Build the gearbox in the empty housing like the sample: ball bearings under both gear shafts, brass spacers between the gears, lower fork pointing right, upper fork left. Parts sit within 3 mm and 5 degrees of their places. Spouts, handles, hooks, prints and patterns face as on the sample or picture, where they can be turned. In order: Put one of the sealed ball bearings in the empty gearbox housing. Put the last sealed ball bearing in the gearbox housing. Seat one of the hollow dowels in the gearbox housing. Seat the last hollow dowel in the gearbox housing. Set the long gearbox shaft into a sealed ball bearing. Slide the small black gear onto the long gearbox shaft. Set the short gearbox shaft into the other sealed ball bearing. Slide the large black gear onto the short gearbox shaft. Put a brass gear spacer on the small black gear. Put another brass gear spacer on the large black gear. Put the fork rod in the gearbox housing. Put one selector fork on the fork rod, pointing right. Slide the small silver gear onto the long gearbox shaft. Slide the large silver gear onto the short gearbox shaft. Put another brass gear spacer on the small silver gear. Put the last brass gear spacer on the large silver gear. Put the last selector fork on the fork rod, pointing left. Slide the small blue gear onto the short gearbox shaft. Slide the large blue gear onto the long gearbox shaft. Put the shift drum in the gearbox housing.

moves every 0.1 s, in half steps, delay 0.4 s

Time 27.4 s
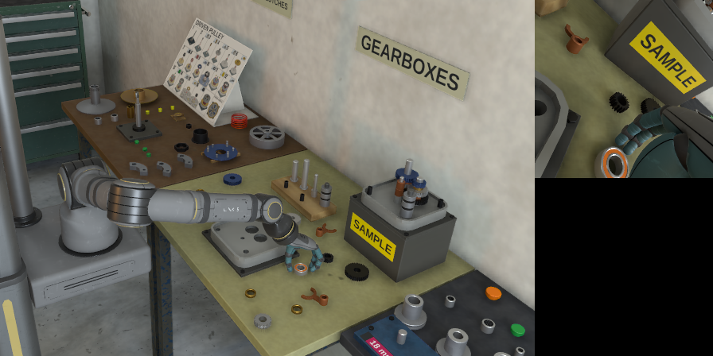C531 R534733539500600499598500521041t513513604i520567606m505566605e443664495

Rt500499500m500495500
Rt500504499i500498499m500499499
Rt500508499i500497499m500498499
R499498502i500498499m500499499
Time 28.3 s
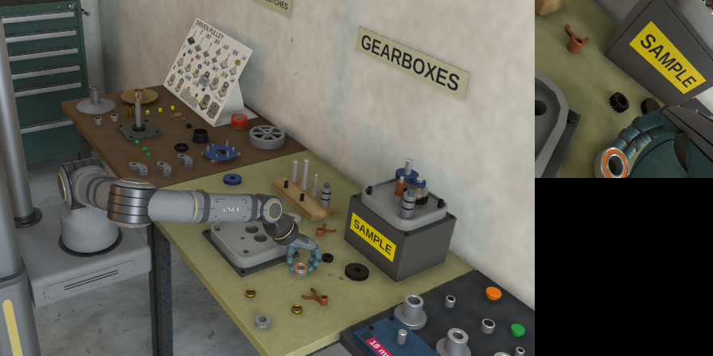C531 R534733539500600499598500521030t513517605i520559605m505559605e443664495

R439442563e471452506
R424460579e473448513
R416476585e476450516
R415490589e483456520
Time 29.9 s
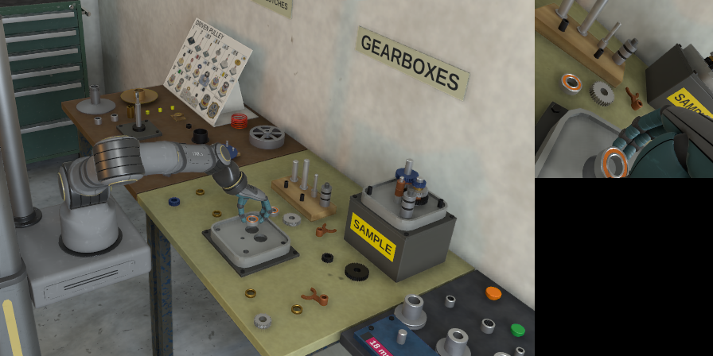C531 R503721570500600499598500521029t513517605i520559605m505559605e436645502

R502524501
R502518501
R502512501
R502508501
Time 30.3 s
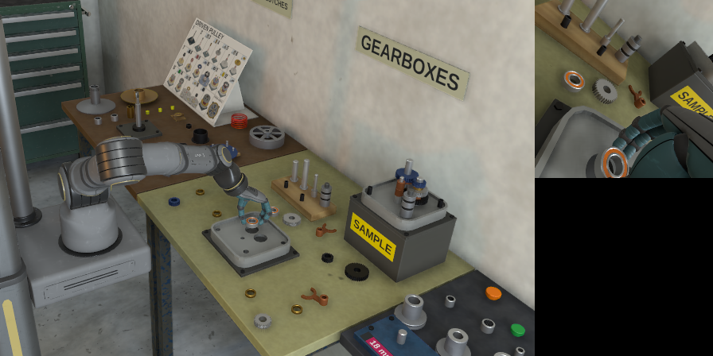C531 R503723570498600498598502521029t513517605i520559605m505559605e437645503

R500506500
R500504500
hold
hold
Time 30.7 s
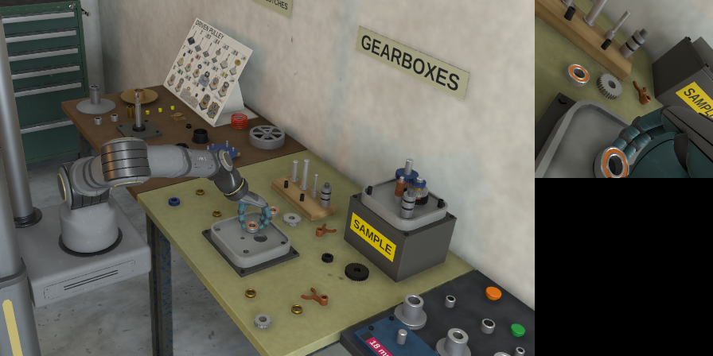C531 R503726570498600498598503521029t513517605i520559605m505559605e439646503

Rt500504500i500498500m500498500
Rt500501500i500501500m500500501
Rt500499500m500501500
Rt500499500i500502500m500502500
Rt500498500i500503500m500503500
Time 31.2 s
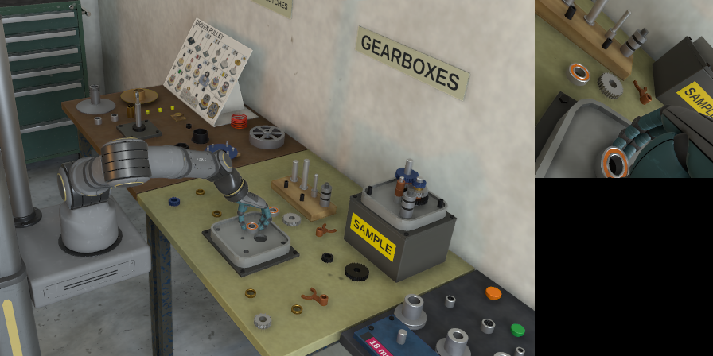C531 R503727570498600498598503521029t513517605i520559605m505559605e439646503

Rt500497500i500504500m500504500
Rt500495500i500507500m500508500
Rt500497500i500508501m500508500
Ri500507501m500507500
Ri500506500
R502498501m500499500
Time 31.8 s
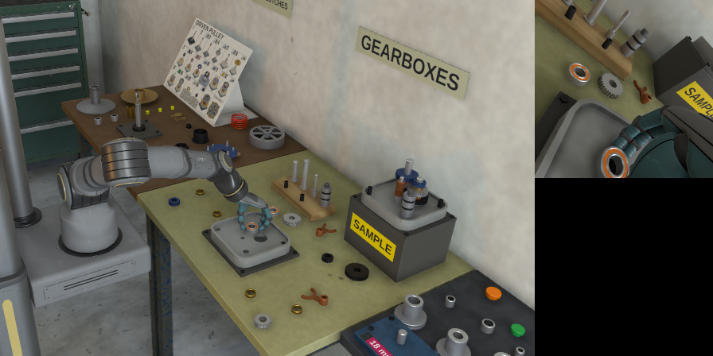C531 R503727570498600498598503521034t513514605i520561605m505561605e439646503

R502488501502500499500
R500480500503500497500
R498476499503500497500i500498500
R498484499i500497500m500499500
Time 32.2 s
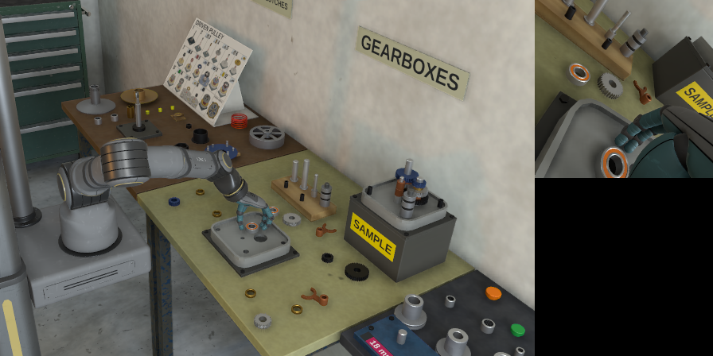C531 R503726570498600498598502521044t513512605i520567606m505570605e439646503

Ri500497500
R502498501
hold
hold
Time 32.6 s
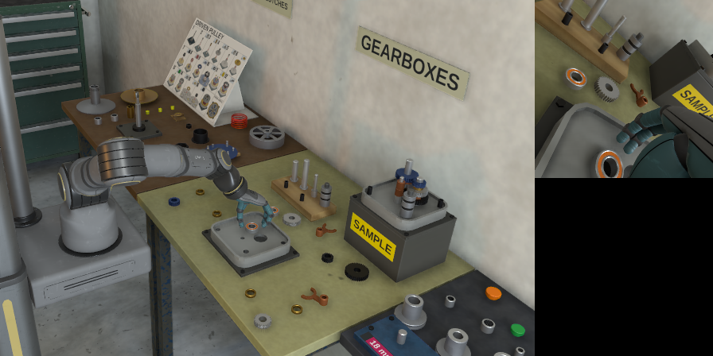C531 R503724570499600499598501521045t513511605i520570605m505568605e437645503

hold
Rt500503500i500497500m500497500
Rt500508500i500492500m500492500
Rt500512500i500488500m500488500
Rt500512500i500488500m500488500
Rt500506499i500498500m500497500
Rt502524492i499489497m500489496
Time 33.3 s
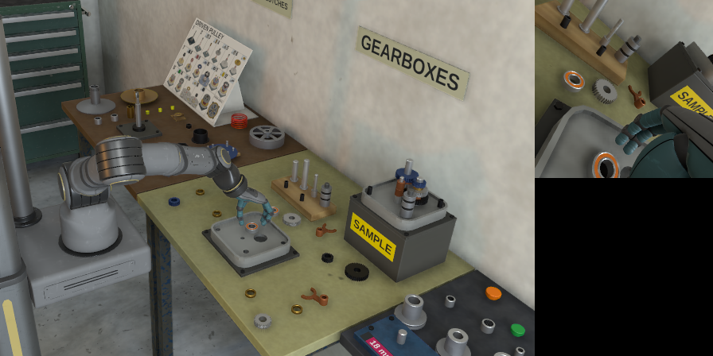C531 R503723570499600499598501521043t513512605i520567605m505567605e437645503

Rt500503500i500496500m500497500
Rt501512496i499492498m500493497
Rt503524486i498485494m499486493
Rt499494502i501502501m500502501
